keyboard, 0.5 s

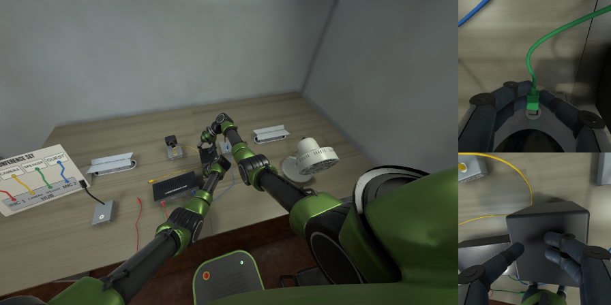R -142 728 605, -23 97 -6, 94 24 24, 26, tips 0 -22 146, 12 21 147, -12 20 146. L -105 860 496, 1 96 28, -99 5 -14, 7, tips 0 12 144, 12 -10 146, -12 -15 147. Base. Camera 1660, 0 78 63, 100 0 0

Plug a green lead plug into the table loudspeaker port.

R> z10 middle 0 1 0 L> a2 f1 w9 i1 q1 x7
